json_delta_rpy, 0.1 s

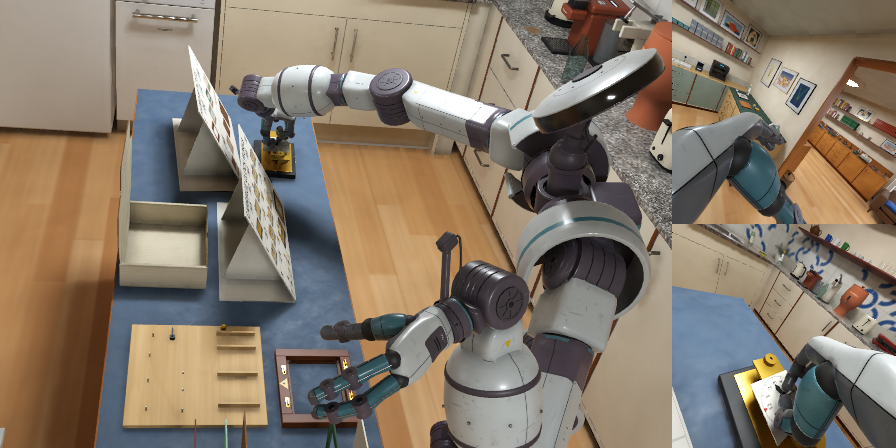R 667 -809 71, -5 -5 -100, -71 -70 7, 0, tips 24 42 134, 27 69 136, 9 55 85. L 469 636 610, 90 3 -44, -2 -99 -11, 119, tips 21 14 152, 30 -130 154, 6 -130 154. Base. Camera 520 1418 1396, -3 -81 -58, -99 -7 15

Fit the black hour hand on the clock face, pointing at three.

{"right": {"position": {"x": -0.4, "y": 0.2, "z": 0.1}, "rotation": {"roll": 0.1, "pitch": -0.2, "yaw": -2.2}}}
